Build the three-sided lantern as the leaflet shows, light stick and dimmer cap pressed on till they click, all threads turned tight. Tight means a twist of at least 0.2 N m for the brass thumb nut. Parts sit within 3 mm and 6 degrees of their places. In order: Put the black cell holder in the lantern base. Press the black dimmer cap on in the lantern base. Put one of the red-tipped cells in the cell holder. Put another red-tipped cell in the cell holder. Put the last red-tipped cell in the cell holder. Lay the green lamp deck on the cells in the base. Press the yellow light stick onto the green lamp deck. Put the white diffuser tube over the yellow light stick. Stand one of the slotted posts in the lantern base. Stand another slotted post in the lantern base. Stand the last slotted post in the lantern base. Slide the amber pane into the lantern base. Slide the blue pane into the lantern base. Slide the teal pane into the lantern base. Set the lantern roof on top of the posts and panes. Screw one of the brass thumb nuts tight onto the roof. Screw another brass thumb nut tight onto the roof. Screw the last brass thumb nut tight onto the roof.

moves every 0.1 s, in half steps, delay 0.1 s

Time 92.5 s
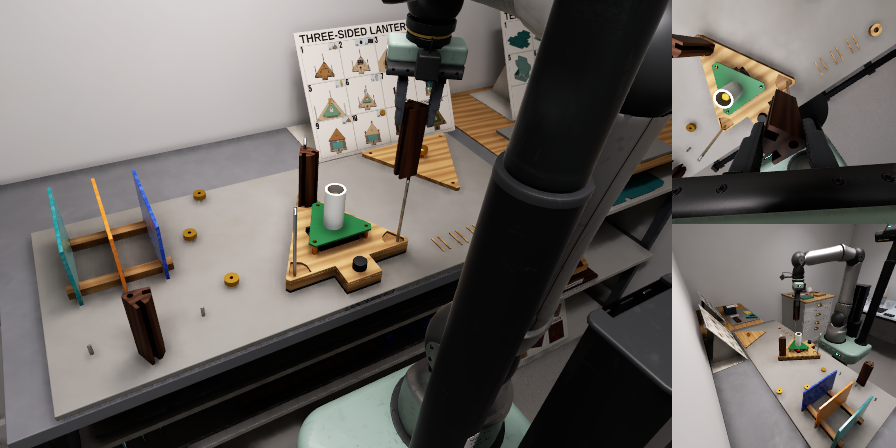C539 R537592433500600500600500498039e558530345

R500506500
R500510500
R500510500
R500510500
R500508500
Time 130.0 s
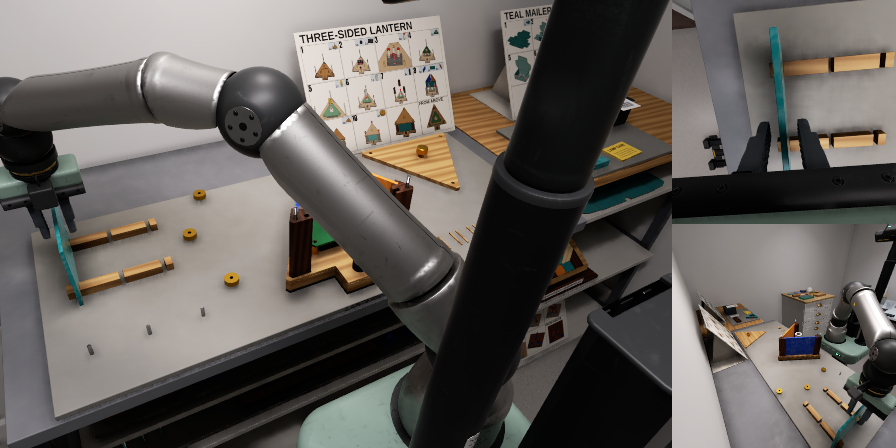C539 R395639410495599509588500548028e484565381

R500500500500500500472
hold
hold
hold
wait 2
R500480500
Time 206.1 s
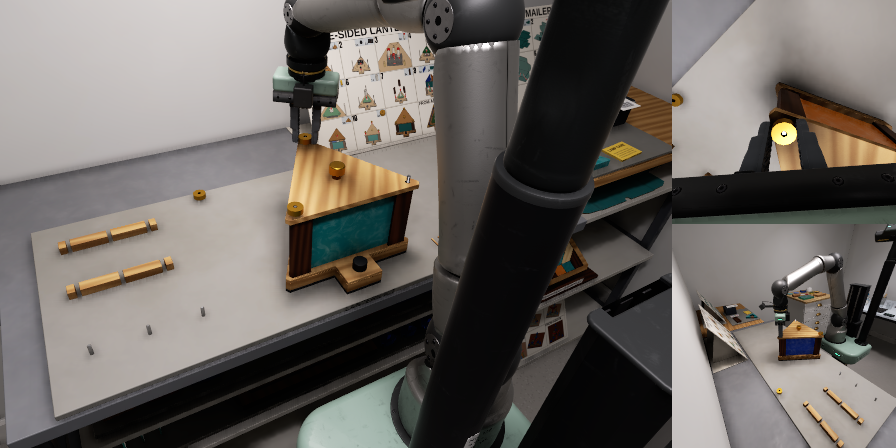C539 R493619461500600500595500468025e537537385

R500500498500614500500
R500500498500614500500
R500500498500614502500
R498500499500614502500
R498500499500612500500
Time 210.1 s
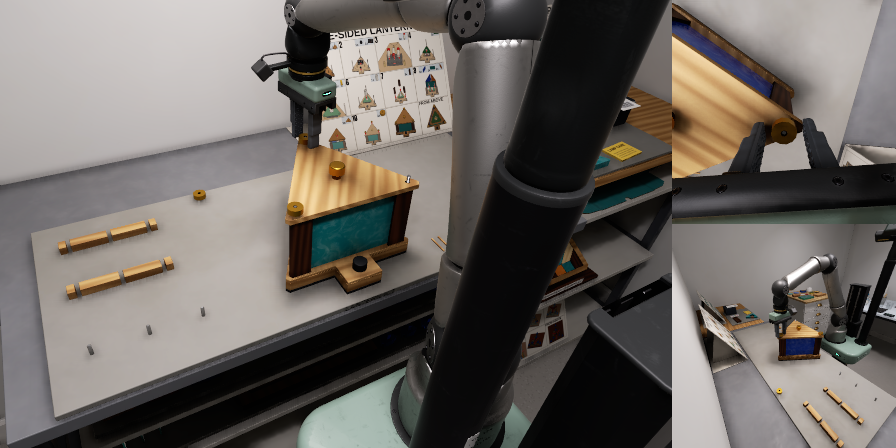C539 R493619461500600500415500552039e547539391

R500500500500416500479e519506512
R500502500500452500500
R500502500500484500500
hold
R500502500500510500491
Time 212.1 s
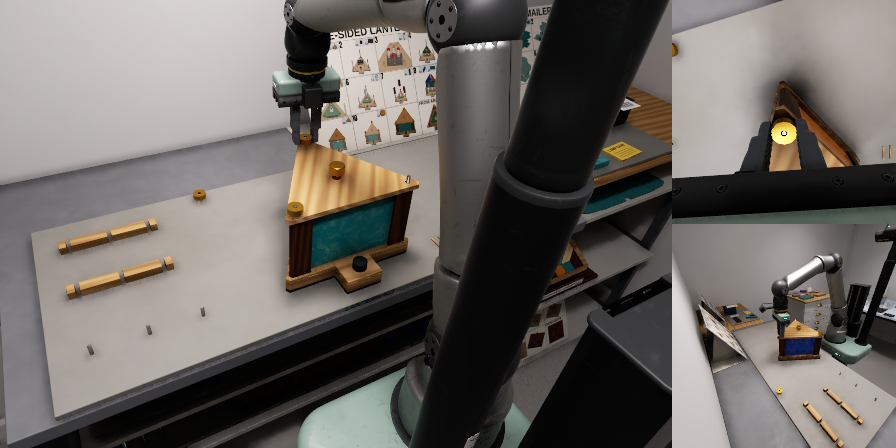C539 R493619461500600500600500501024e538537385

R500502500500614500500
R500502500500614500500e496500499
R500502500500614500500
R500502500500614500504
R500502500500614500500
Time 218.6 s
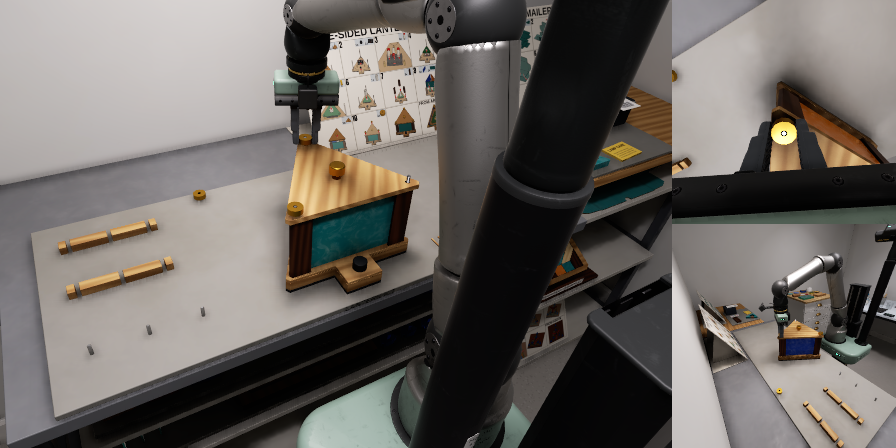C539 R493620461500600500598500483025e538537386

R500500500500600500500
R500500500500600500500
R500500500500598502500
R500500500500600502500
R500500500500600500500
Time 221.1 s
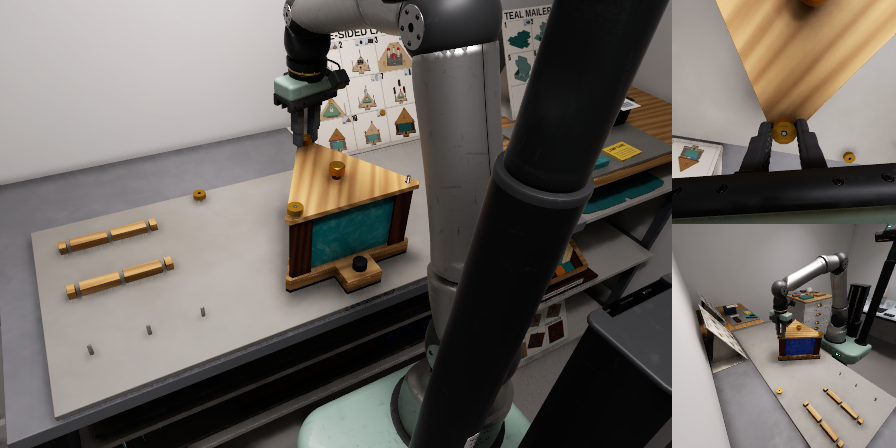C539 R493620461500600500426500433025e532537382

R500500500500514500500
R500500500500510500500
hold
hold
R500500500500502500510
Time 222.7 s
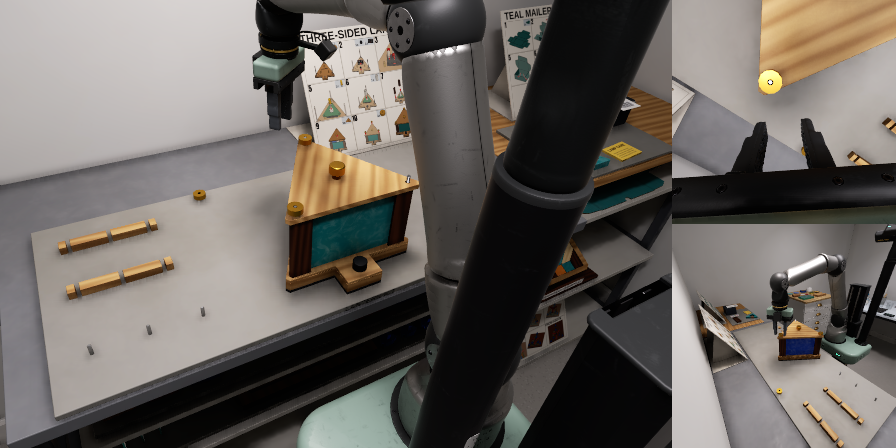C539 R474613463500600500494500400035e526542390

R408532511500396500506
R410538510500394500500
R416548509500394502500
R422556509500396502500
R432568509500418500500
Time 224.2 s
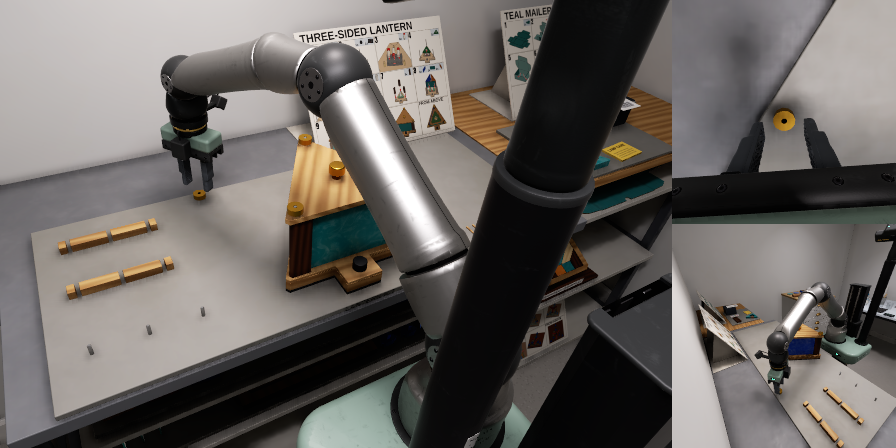C539 R438653467500600500591500459041e505568411

R500526498
R500530498
R500526500
R500518500
R500508500
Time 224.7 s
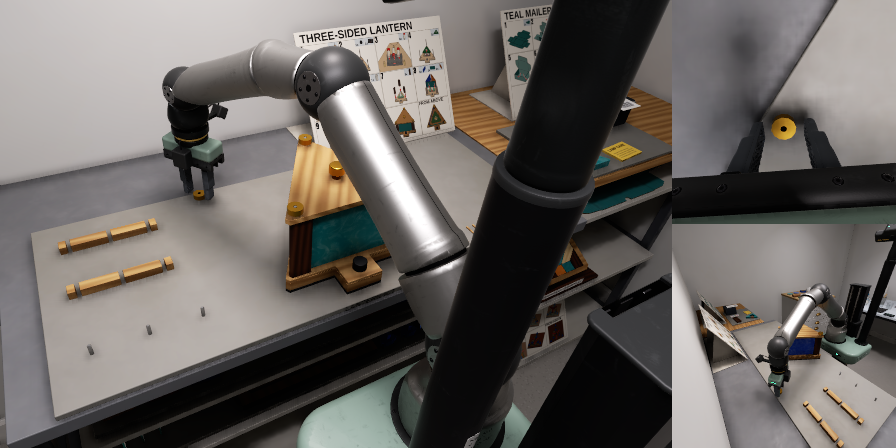C539 R438659467500600500591500459041e504570412

R500502500
R500502500500500500477
hold
hold
hold
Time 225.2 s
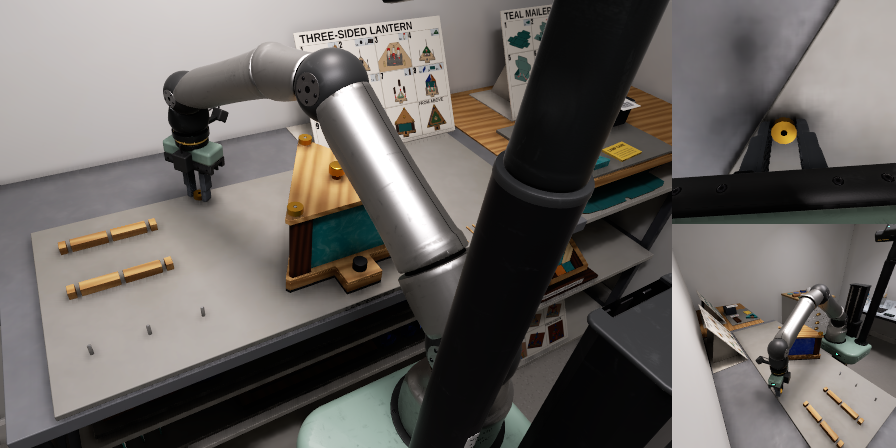C539 R438660467500600500591500459025e503570412

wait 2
R500478500500500500490
R502454500
R509430496
R519414493
R531406490
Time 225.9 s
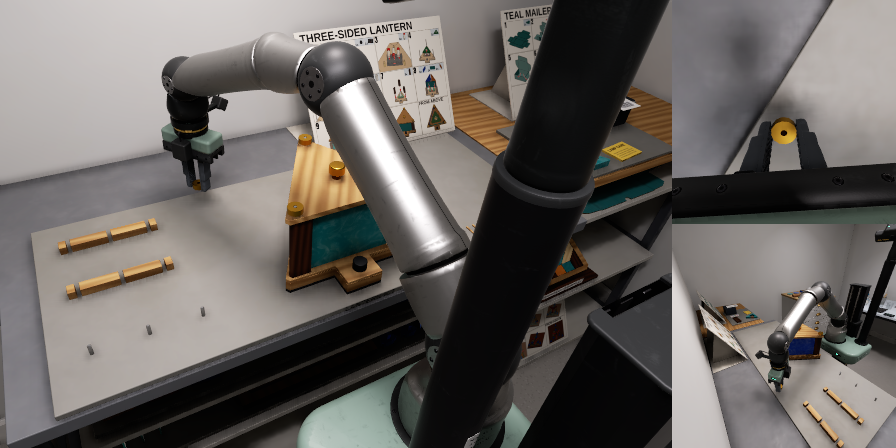C539 R440645466500600500591500459024e507564409

R542410487
R557420481e552448470
R568426477500496498500
R574436475500476498500
R580446474500450498500
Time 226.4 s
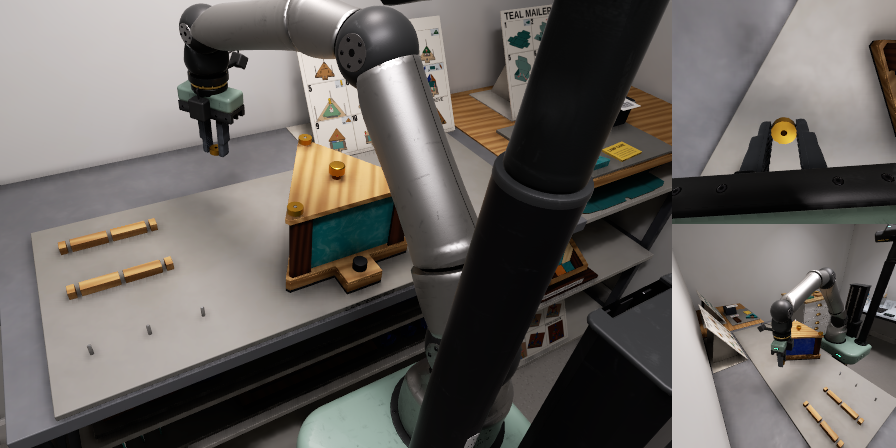C539 R456624461500600501594500467024e521549399

R586454472500426500500
R589460469498406500500
R591468469498398499500
R592472471500398498500
R592476471500400498500
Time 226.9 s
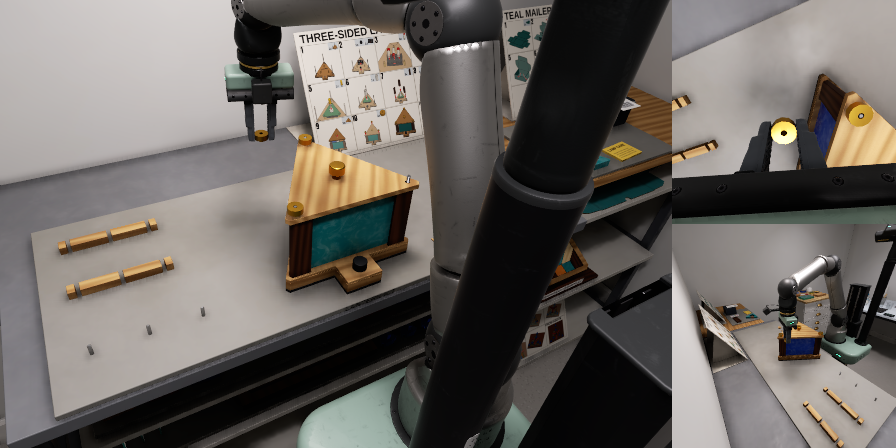C539 R481613452500600500587500550025e539537385

R591480469500400498500
R589484469500402500500
R587486470500404500500
R586488472500406498500
R586488472500406498500
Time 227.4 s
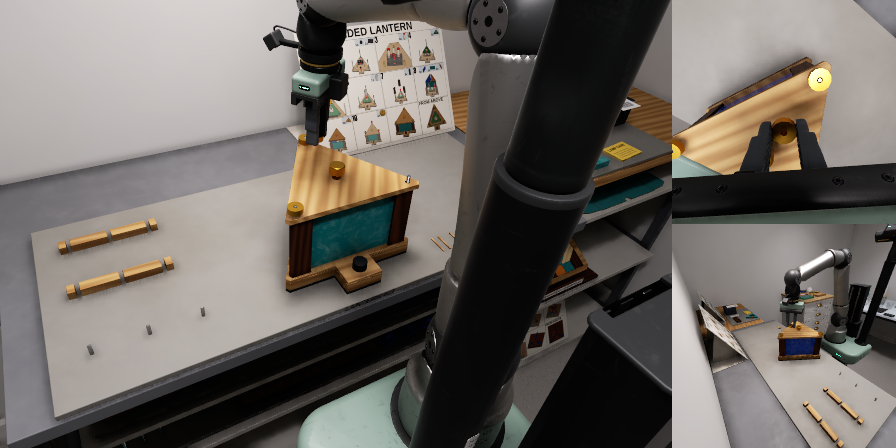C539 R506609444500600500513500599025e547531365

R585490470500406498500
R586492472500408498500
R586496472500408498500
R586502472500408500500
R578514474500412500500
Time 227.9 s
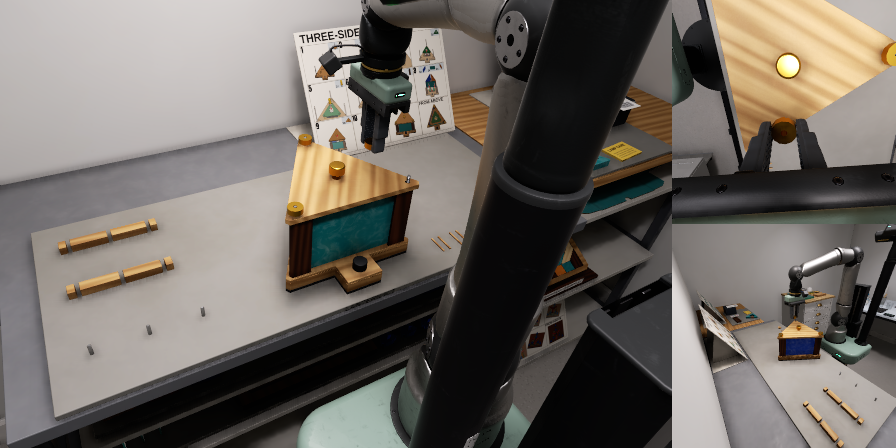C539 R529608436500600500431499573025e548530349

R568524477500418498500
R540532486500444498500
R515532494500472500500
R504520499500490500500
R500506500
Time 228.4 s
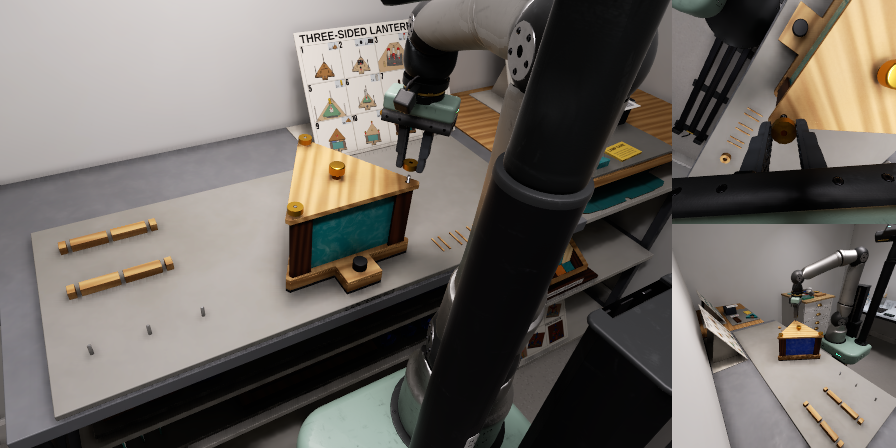C539 R539615433500600500407500536024e548530346

hold
hold
hold
R500504500
R499508502
R499508502
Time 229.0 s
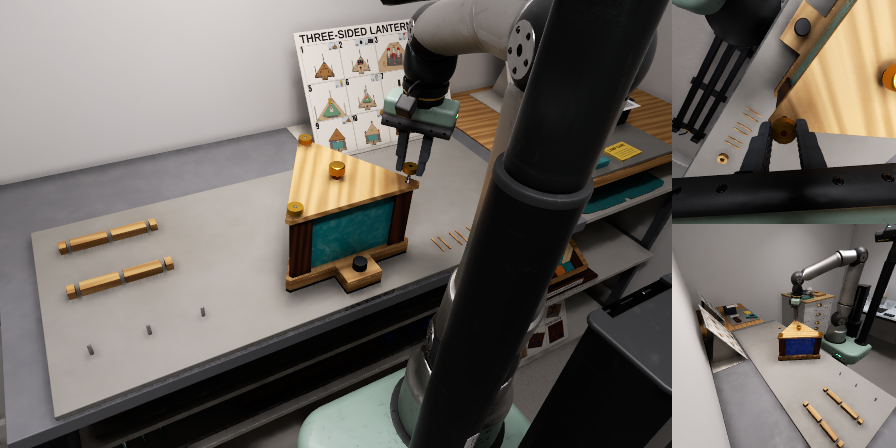C539 R539616433500600500407500536024e548530347

R500508500
R500510498
R500514498
R500500500
hold
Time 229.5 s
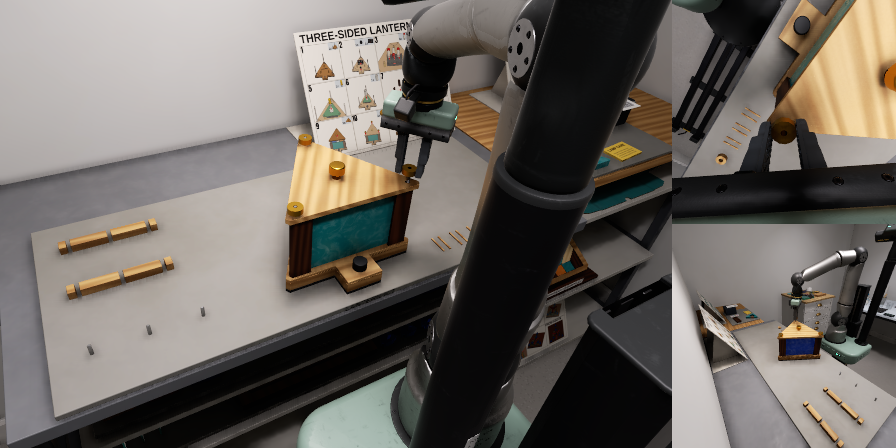C539 R539616433500600501407500536024e548530347

hold
hold
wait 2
R501496498
R501492496500500498500
hold
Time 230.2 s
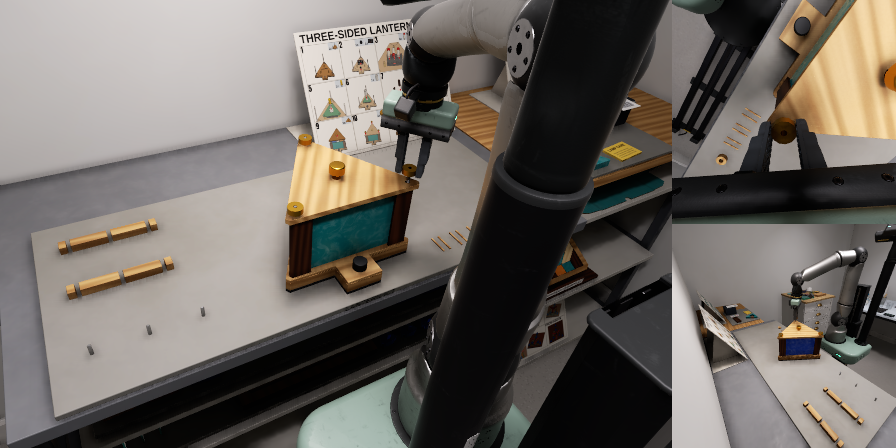C539 R539615433500600500407500536024e548530347

hold
hold
hold
R500502500
R500504500
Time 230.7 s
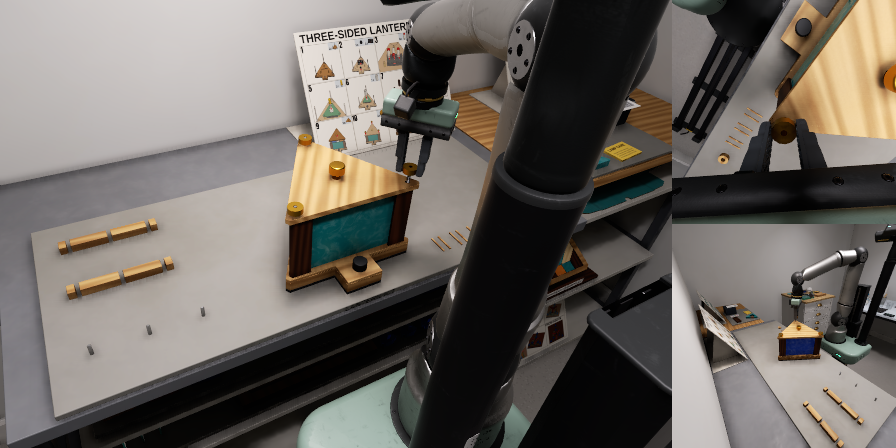C539 R539615433501600500407501536024e548530347

R500508500
R500510500
R500510500
R500508500
R500508500
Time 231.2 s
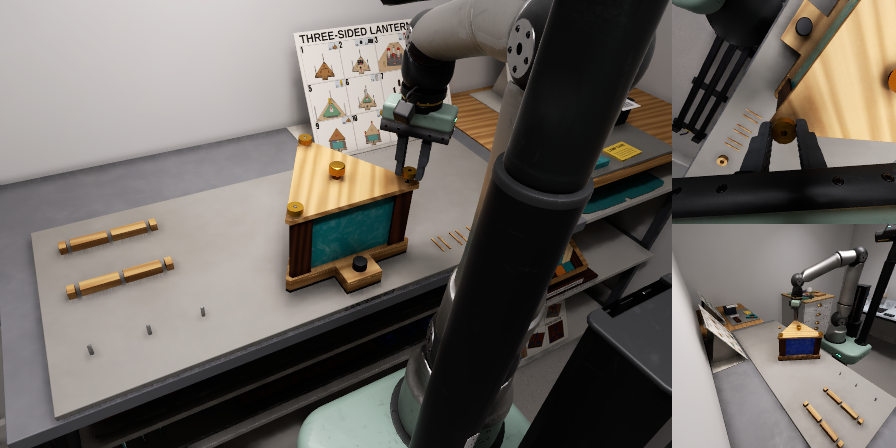C539 R539618433501600500407501536024e548530347

R500508500
hold
hold
R500500500500548500500
R500500500500598502500
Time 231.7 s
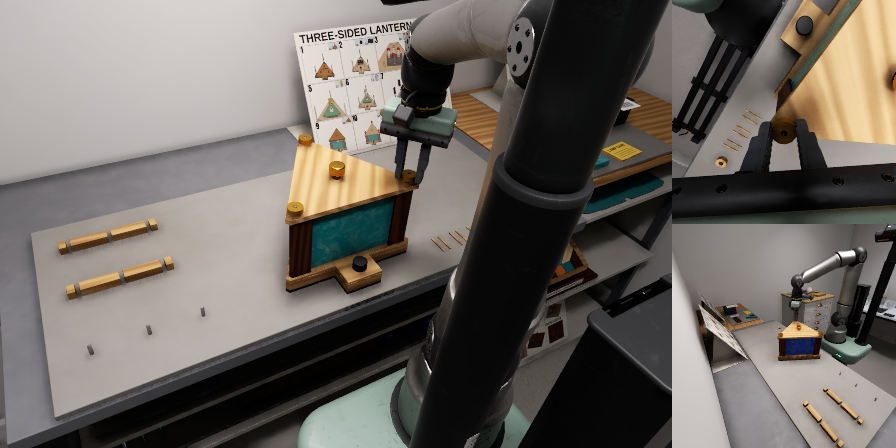C539 R539619433501600500413501550024e548530348

R500500500500616502500
R500500500500616500500
R500500500500616500500
R500500500500616500500
R500500500500616500500
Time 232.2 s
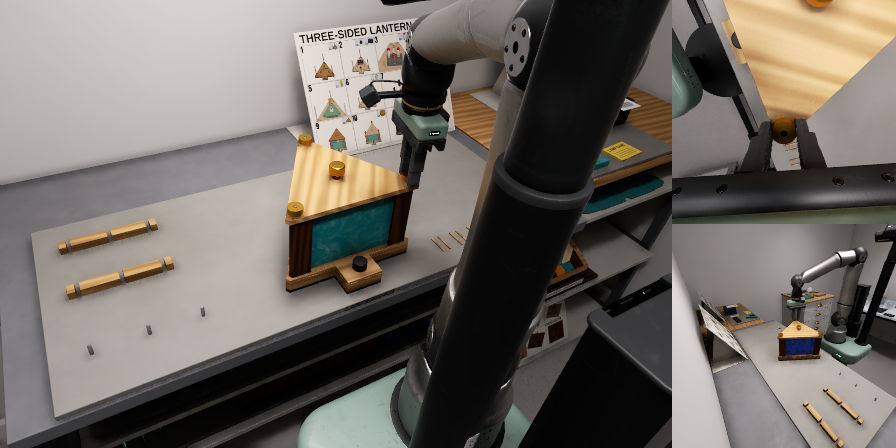C539 R539619433500600500495500600024e548530348

R500500500500616500500
R500500500500616500500
R500500500500618500500e489500499
R500500500500618500500
R500500500500618500500
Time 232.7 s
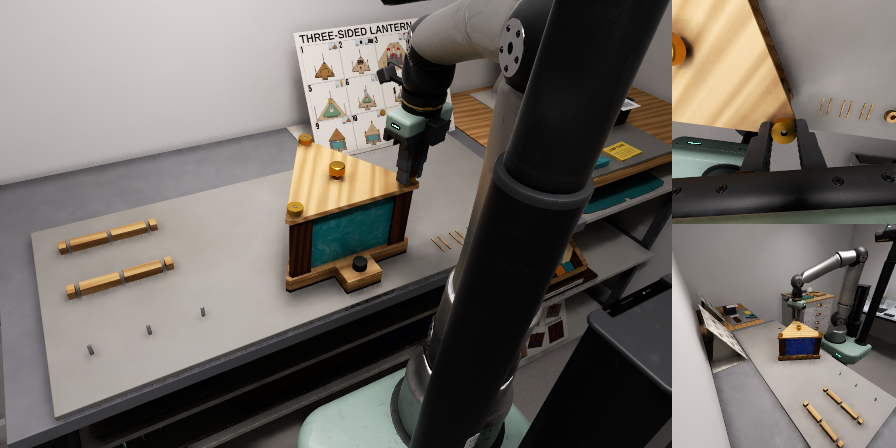C539 R539619433500600500588500548024e546530348

R500500500500616500500
R500500500500616500500
R500500500500616500500
R500500500500616500500
R500500500500616500500
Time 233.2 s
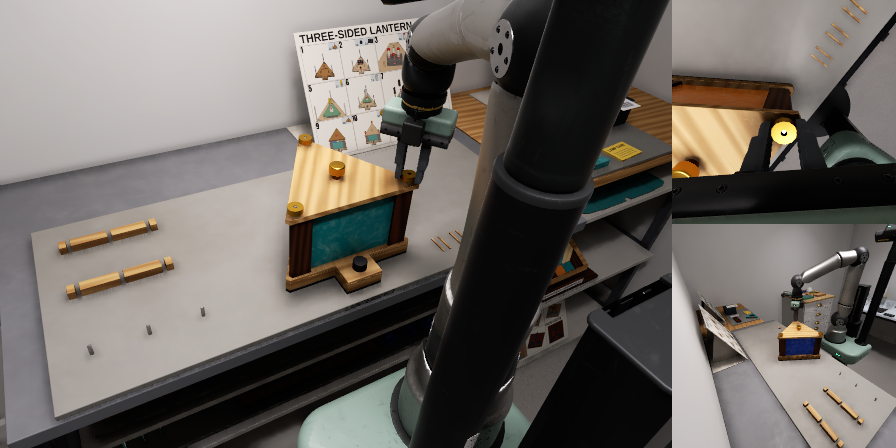C539 R539619433500600500582500443024e545530347

R500500500500616500500e487500499
R500500500500618500500
R500500500500618500500
R500500500500616500500
R500500500500616500500
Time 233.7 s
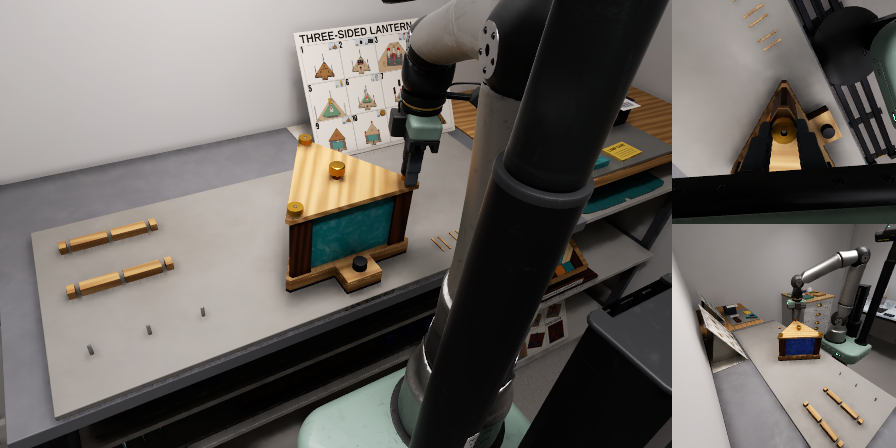C539 R539619433500600500473500404024e542530347

R500500500500616500500
R500500500500608500500e485502500
R500500500500566500500
R500500500500524500500
hold
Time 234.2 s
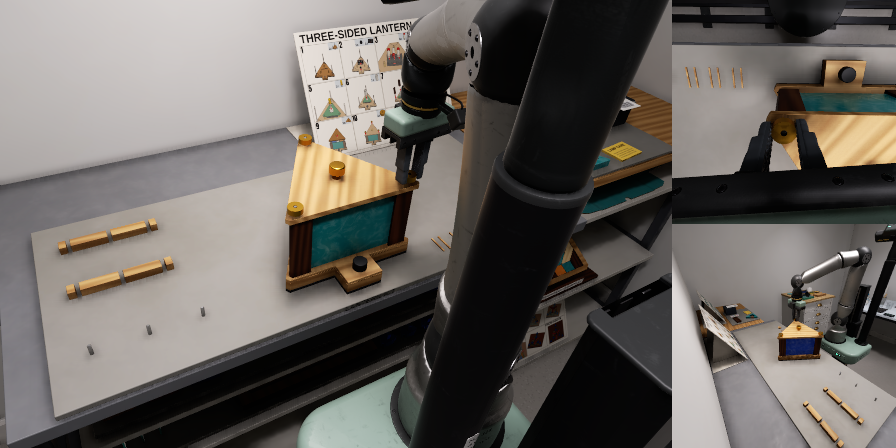C539 R539619433500600500415500447024e540531347

hold
R500500500500500500515
hold
hold
hold
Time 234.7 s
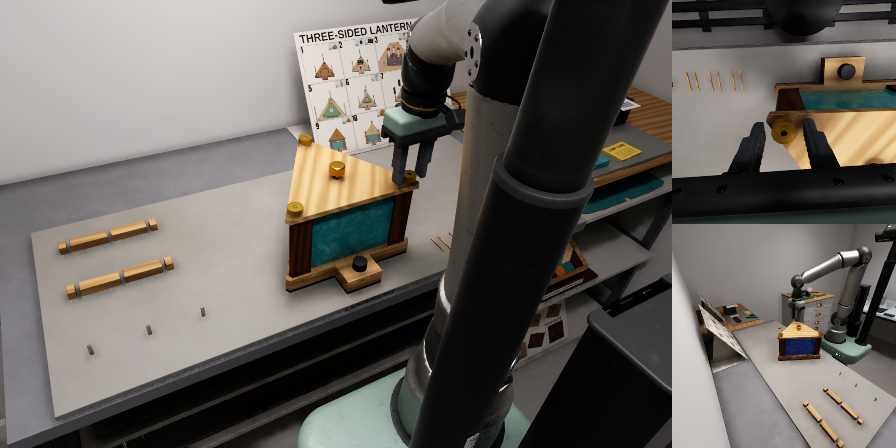C539 R539619433500600500415500448039e540531347

R500500500500492500500
R500500500500450500500
R500500500500406500500
R500500500500388500500
R500500500500384500500
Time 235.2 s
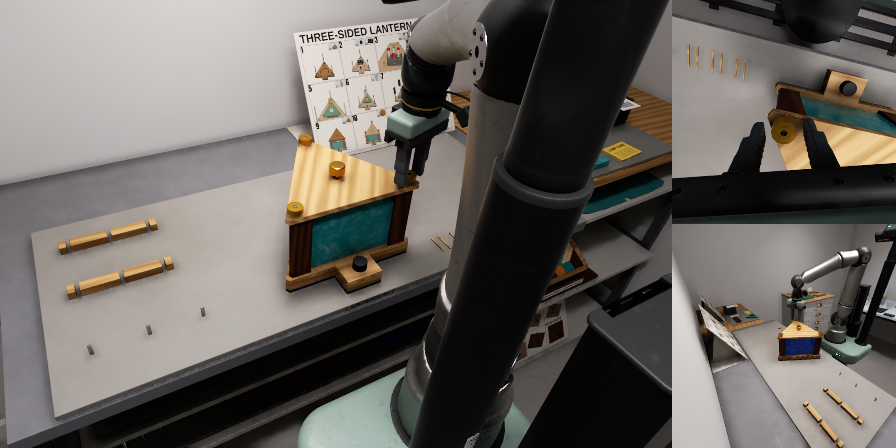C539 R539619433500600500449500414039e542531347

R500500500500382500500
R500500500500382500500
R500500500500384498500
R500500500500384498500
R500500500498384500500
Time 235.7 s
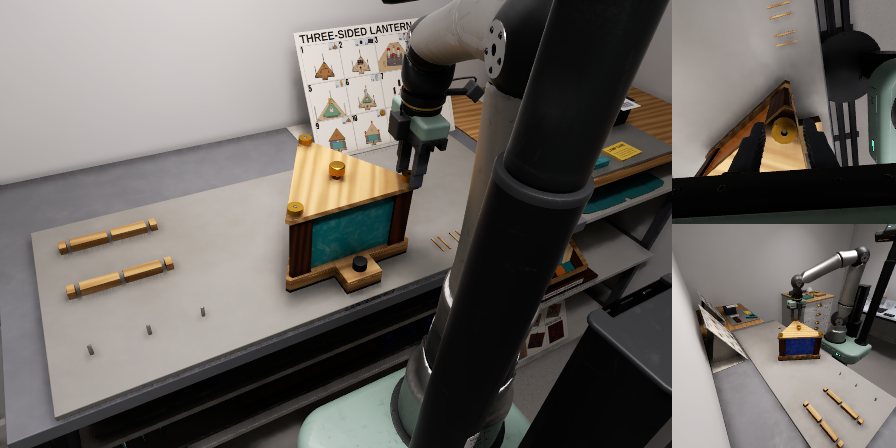C539 R539619433501600500555500417039e545530347

R500500500498384500500
R500500500500382500500
R500500500500382500500e498500499
R500502500500384500500
R500500500500384500500
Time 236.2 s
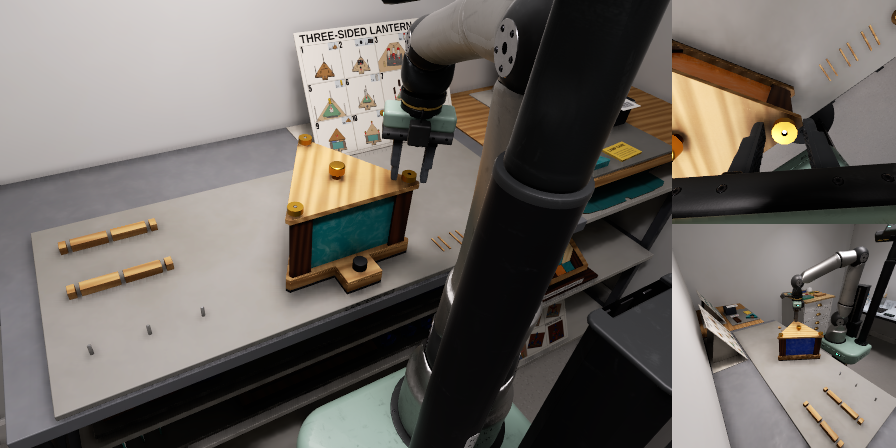C539 R539619433500600500599500513039e546530348

R500500498500382500500
R500500500500382500500
R500500500500384500500
R500500500500384498500
R500500500500384498500
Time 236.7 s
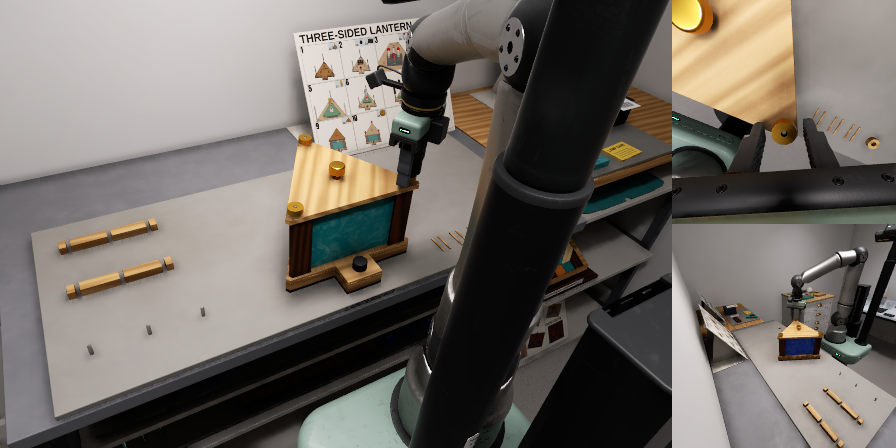C539 R539619433500600500520500598039e547530348

R500500500500384500500
R502500500500384500500
R500500500500386500500
R500500500500402500500
R500500500500426500479
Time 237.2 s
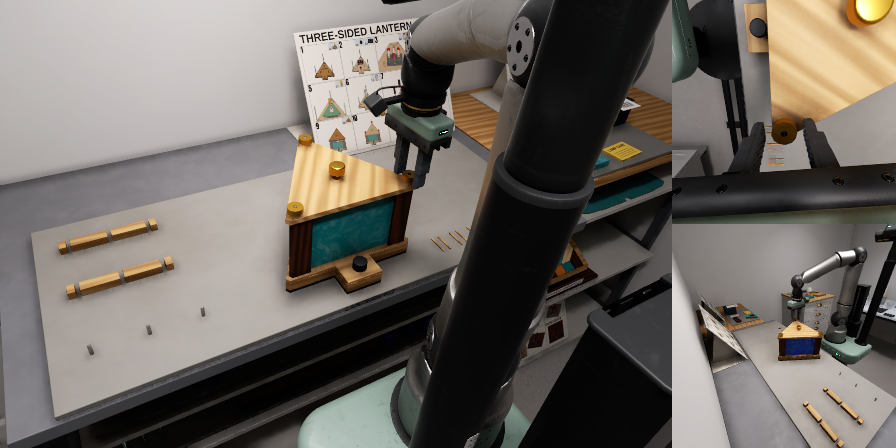C539 R539619433500600500430500571039e549530348

R500500500500460500500
hold
hold
R500500500500508500500
R500500500500548500500
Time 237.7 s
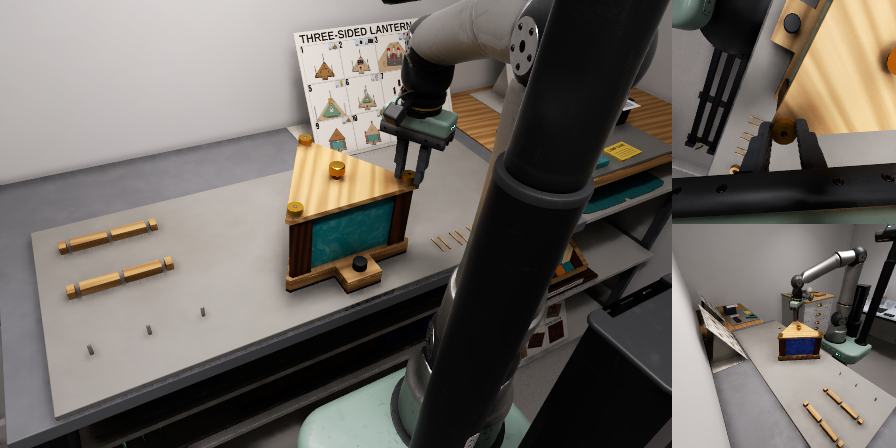C539 R539619433500600500415500552025e549530348

R500500500500592500490
R500500500500608500500e489500499
R500500500500612500500
R500500500500614500500
R500500500500612500500
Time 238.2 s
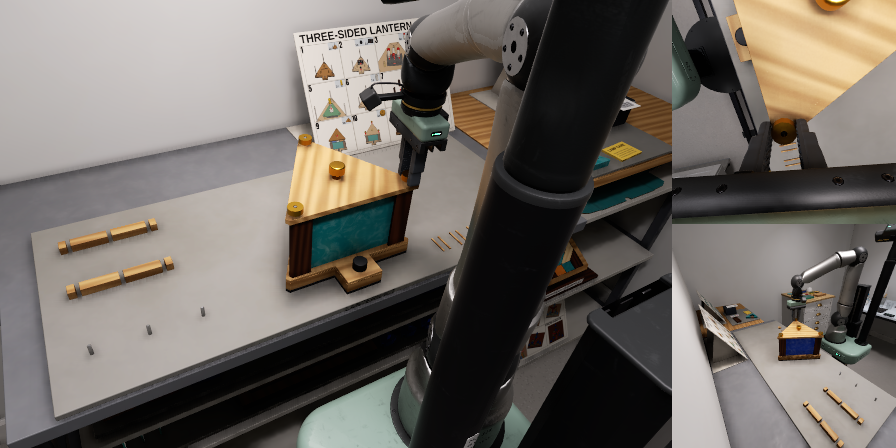C539 R539619433500600500498500600025e547530348

R500500500500612500500
R500500500500614500500
R500500500500614500500
R500500500502612500500
R500500500502612500500
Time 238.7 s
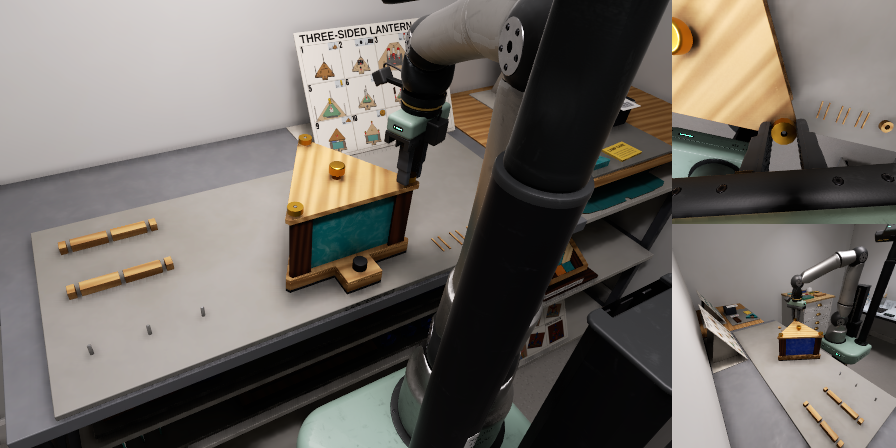C539 R539619433500600500587500549025e547530348

R500500500500612500500
R500500500500614500500e489502499
R500500500500612500500
R500500500500612500500
R500500500500612500500
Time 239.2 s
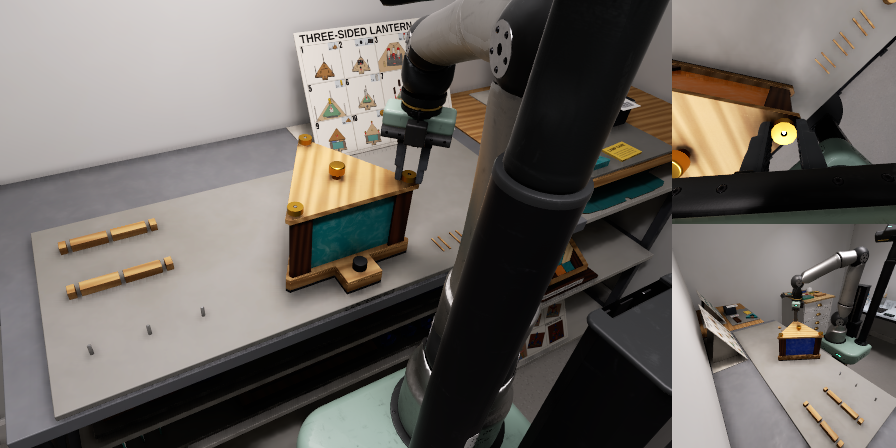C539 R539619433500600500590500456025e545530348

R500500500500612500500
R500500500500614500500
R500500500500614500500
R498500500500612500500e487500497
R498500500500612500500
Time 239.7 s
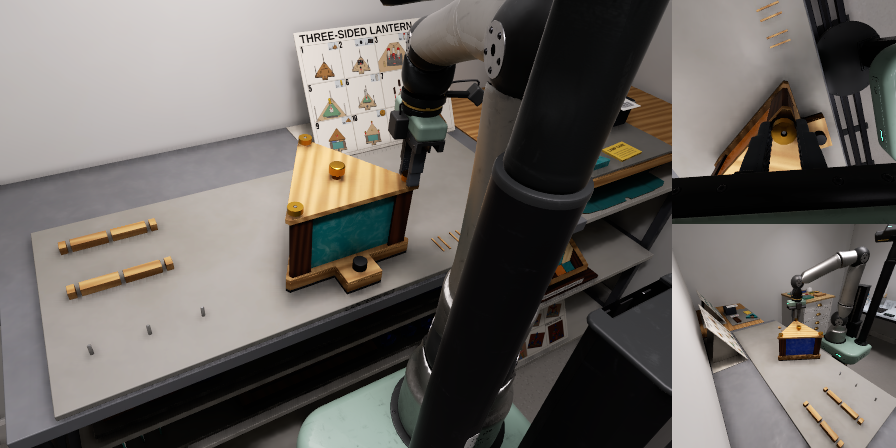C539 R539619433500600500492500400025e543531348

R498500500500612500500
R498500500500612500500
R498500500500606500500
R500500500500566500500
hold
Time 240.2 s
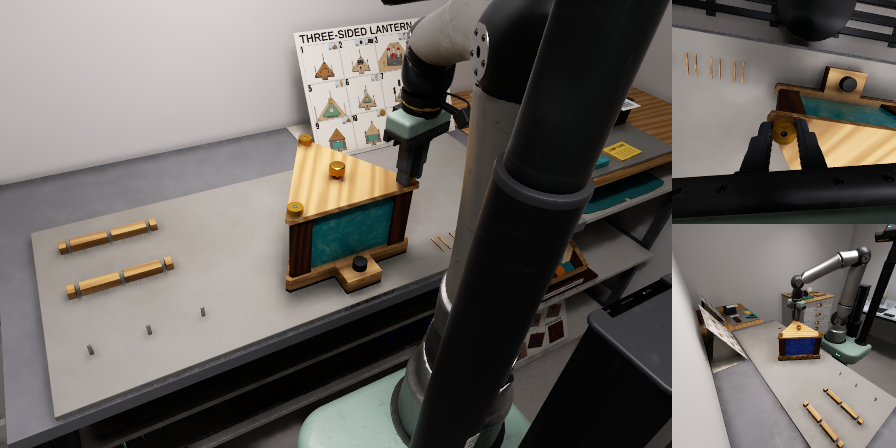C539 R539619433500600500416500447025e541531347

hold
R498500500500500500500
hold
hold
R500500500500500500514
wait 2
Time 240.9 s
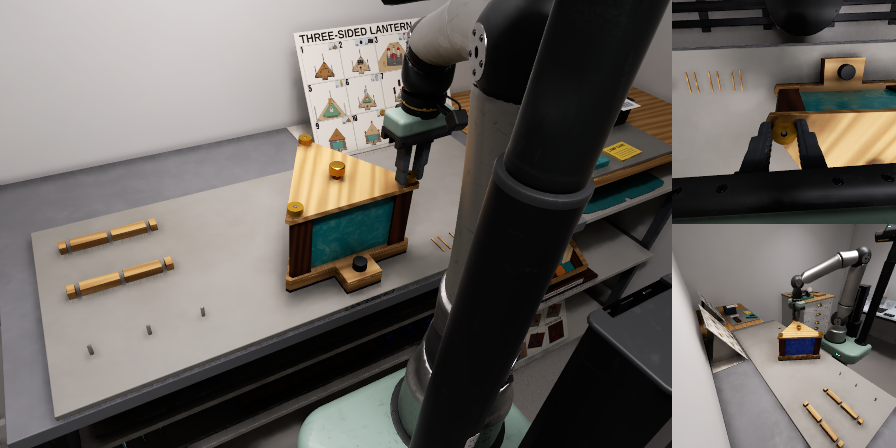C539 R539619433500600500415500448039e541531347

hold
R500500500500492500500
R500500500500450500500
R500500500500406500500
R500500500500386500500
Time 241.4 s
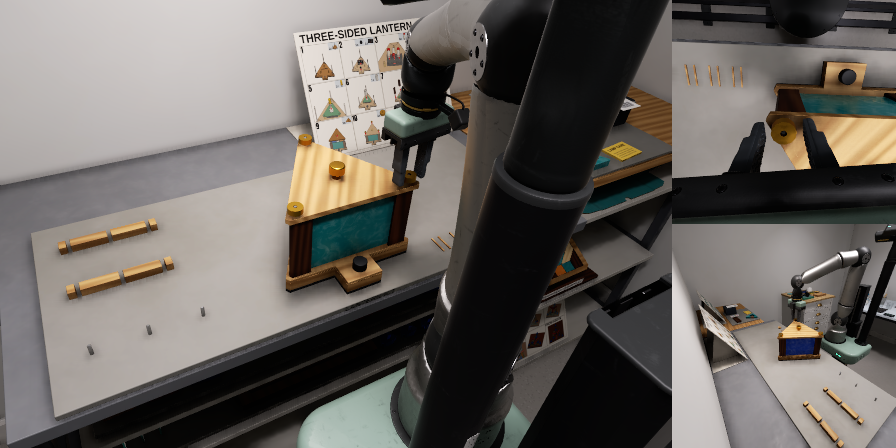C539 R539619433500600500440500420039e542531347

R500500500500384500500
R500500500500384500500
R500500500500384500500
R500500500500382500500e500500500
R500500500500384500500
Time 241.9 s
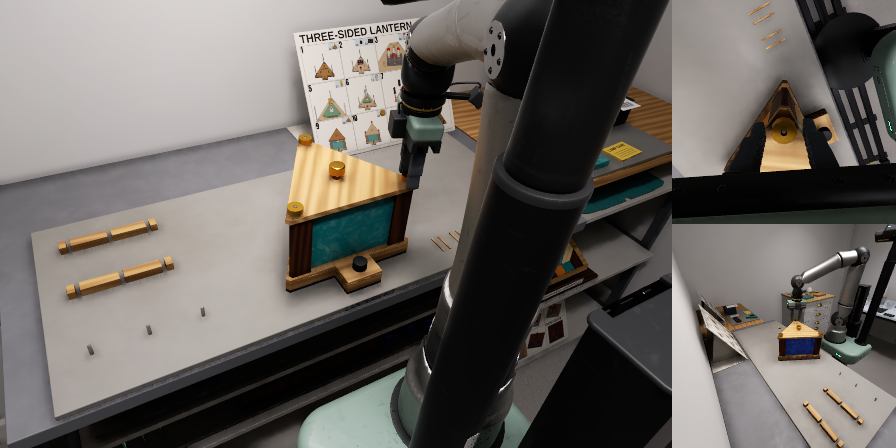C539 R539619433500600500546500411039e544530347

R500500500500384500500
R500500500500382498500
R500500500500382498500
R500500500500384500500
R500500500498384500500
